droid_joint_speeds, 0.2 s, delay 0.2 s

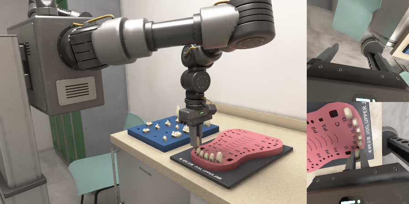R joints 103 57 -121 135 -71 -9 78, 360 -356 74, 0 0 -100, -100 7 0, 14. L joints -23 130 19 118 -63 27 140, 413 457 268, 0 0 -100, 0 -100 0, 110. Torso joints 811. Base. Camera -233 -853 400, 62 75 -23, 76 -65 -5

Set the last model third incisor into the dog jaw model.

[-0.15, -0.02, -0.02, -0.08, 0.07, -0.12, -0.07, 1.00, 0.00, 0.00, 0.00, 0.00, 0.00, 0.00, 0.00, 0.00, 0.000, 0.000, 0.000, 0.00]
